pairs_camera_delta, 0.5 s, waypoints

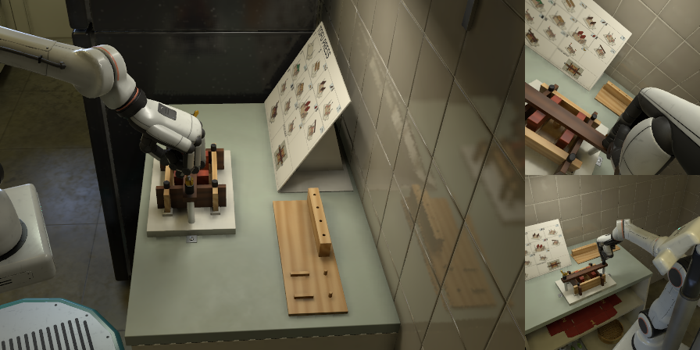R -178 -6 1268, -3 78 62, 100 -3 8, 0, tips 29 63 114, 25 67 176, 9 62 106, -14 57 94, -32 55 85. Base. Camera 950, 3 -78 -62

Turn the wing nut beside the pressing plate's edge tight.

position x=+37 y=+5 z=-2 rotation rx=+0.1 ry=-0.2 rz=+0.0 thumb thumb_x=+0 thumb_y=+0 thumb_z=+0 index index_x=+1 index_y=-7 index_z=-3 middle middle_x=+0 middle_y=+0 middle_z=+1 ring ring_x=+0 ring_y=+0 ring_z=+0 little little_x=+0 little_y=+0 little_z=+0 | base forward=+0 left=+0 turn_left=+0.0
